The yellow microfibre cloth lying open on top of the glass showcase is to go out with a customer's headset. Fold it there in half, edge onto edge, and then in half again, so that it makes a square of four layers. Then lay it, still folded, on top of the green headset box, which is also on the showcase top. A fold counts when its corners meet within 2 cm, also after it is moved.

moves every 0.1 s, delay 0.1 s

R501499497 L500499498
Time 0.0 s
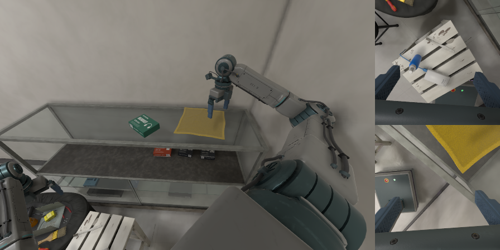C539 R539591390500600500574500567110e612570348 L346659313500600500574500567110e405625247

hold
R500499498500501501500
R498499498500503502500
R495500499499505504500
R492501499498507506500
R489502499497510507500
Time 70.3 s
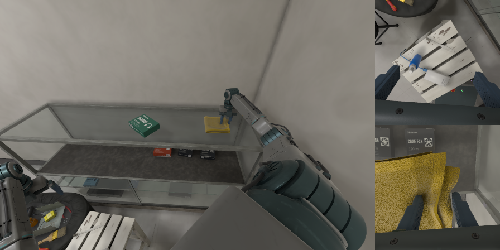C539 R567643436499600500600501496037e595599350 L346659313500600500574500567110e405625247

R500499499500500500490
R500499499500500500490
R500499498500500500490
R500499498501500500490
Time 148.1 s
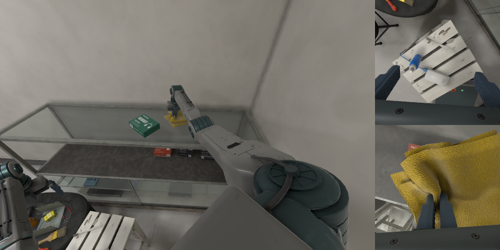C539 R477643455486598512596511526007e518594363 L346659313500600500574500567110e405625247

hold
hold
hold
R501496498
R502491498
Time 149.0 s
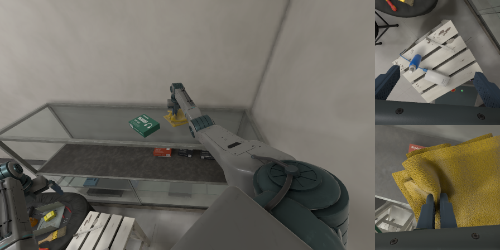C539 R478638455486598512596511526007e519593364 L346659313500600500574500567110e405625247

hold
R501494498
hold
R500497498
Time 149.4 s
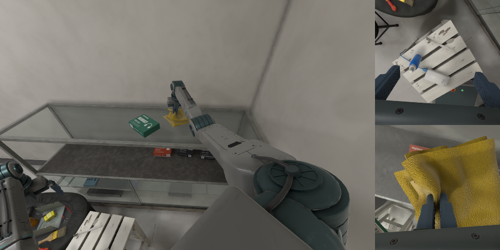C539 R479636456486598512596511526007e519592364 L346659313500600500574500567110e405625247

hold
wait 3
R500498496
hold
hold
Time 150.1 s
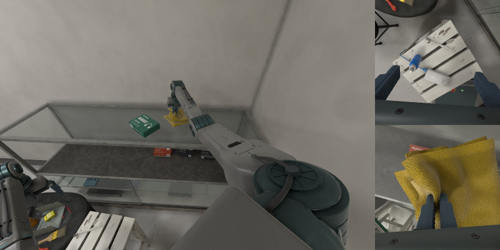C539 R478636455486598512596511526007e519592364 L346659313500600500574500567110e405625247

hold
R501498498500500500508
hold
hold
hold
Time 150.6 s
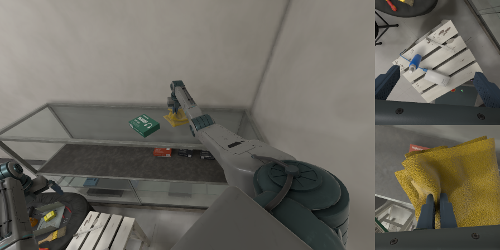C539 R479636455486598512596511526007e519592364 L346659313500600500574500567110e405625247

hold
hold
hold
R500498497
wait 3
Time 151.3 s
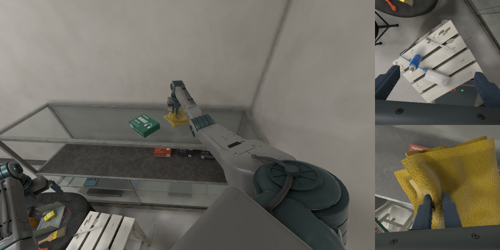C539 R478636455486598512596511526015e519593364 L346659313500600500574500567110e405625247

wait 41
R500498498500500500505
hold
hold
hold
hold
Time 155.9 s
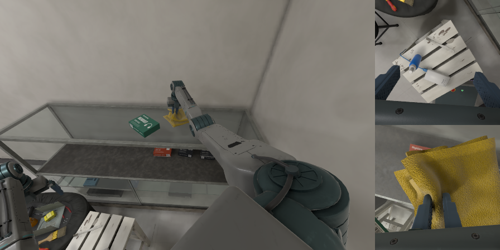C539 R478636455486598512596511526015e519592364 L346659313500600500574500567110e405625247

hold
hold
hold
hold
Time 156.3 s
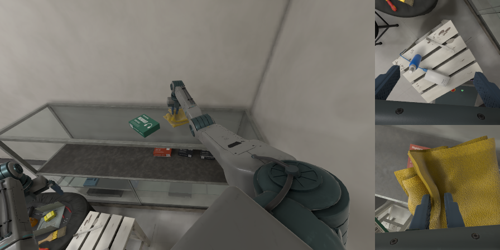C539 R478636455486598512596511526020e519592364 L346659313500600500574500567110e405625247

hold
hold
R500501497
R500504497
R500505497
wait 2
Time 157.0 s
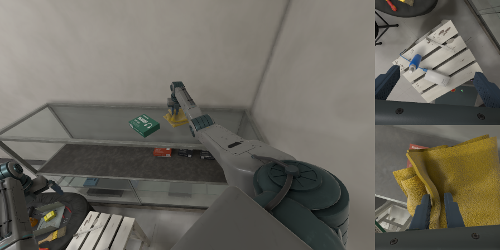C539 R478638455486598512596511526020e519593364 L346659313500600500574500567110e405625247

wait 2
R500501497
R500504497
R500504498
hold
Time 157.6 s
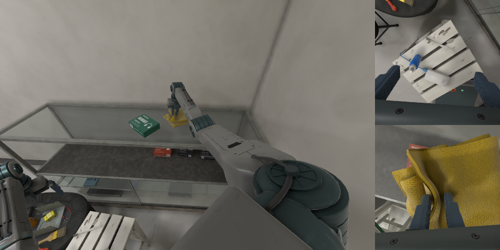C539 R478639455486598512596511526020e519593364 L346659313500600500574500567110e405625247

R501499498
hold
hold
hold
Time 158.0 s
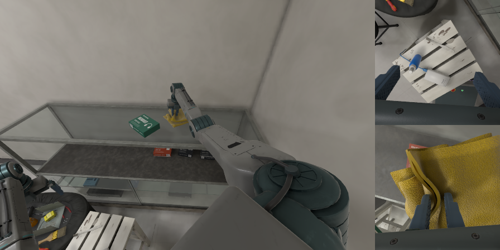C539 R478640455486598512596511526020e519593364 L346659313500600500574500567110e405625247

R500498498500500500490
R500498498500500500490
R500498498500500500490
hold
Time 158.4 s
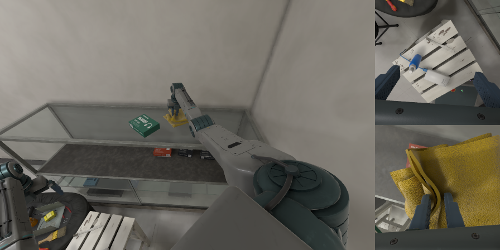C539 R478640455486598512596511526020e519593364 L346659313500600500574500567110e405625247

hold
R500498497500500500495
R500498497500500500495
R500498497500500500495
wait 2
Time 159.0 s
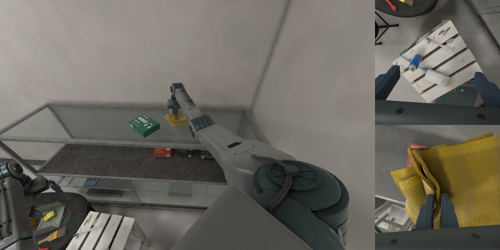C539 R478640455486598512596511526006e519593364 L346659313500600500574500567110e405625247

R501498498
hold
hold
R501497498500500500490
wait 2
R500498497
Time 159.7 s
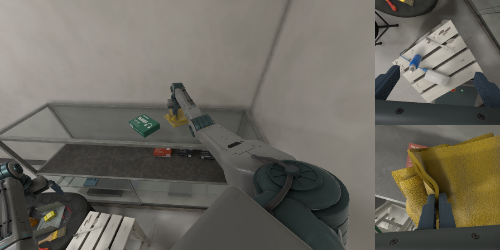C539 R478640455486598511596511527004e519593364 L346659313500600500574500567110e405625247

hold
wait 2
R503489499501498500500
R507479501501495499500
R513467504501492498500
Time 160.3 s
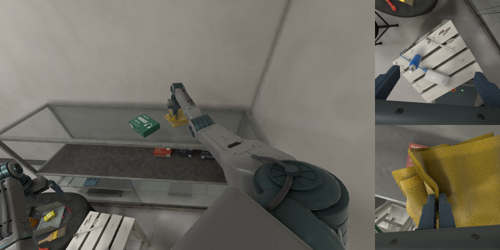C539 R478639455486598512596511527004e519593364 L346659313500600500574500567110e405625247

R517460506501490497500
R521456508501489496500
R525456510502488496500
R528458512502488496500
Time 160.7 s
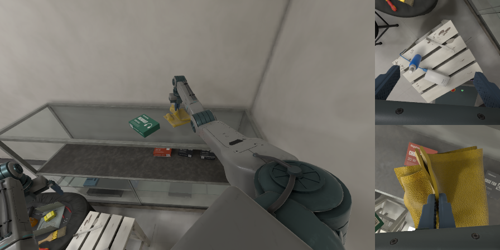C539 R484626458488599511592507538004e521585367 L346659313500600500574500567110e405625247

R530461513502488496500
R532463513503488496500
R533464513504489497500
R528469510504490498500
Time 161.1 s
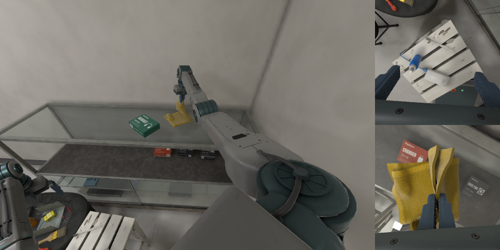C539 R494614463490599512586502551004e524575370 L346659313500600500574500567110e405625247

R522475507504493498500
R513484503
hold
hold
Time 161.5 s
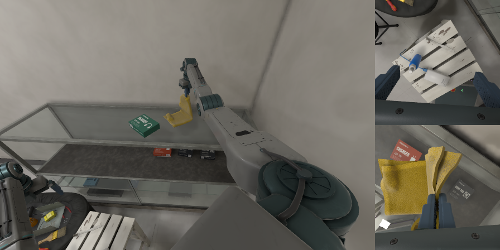C539 R501606467491598515582498557004e526571371 L346659313500600500574500567110e405625247

hold
R500498497500499500500
hold
hold
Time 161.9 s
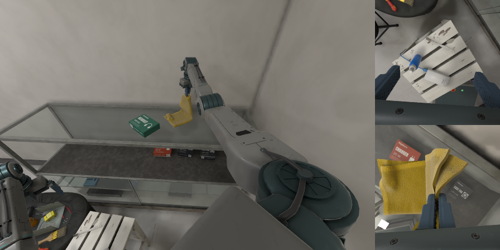C539 R501606467491598515582498557004e527571371 L346659313500600500574500567110e405625247

hold
hold
hold
hold
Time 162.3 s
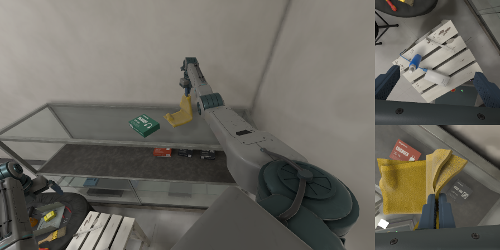C539 R501606467491598515582498558004e526571371 L346659313500600500574500567110e405625247

hold
hold
hold
hold
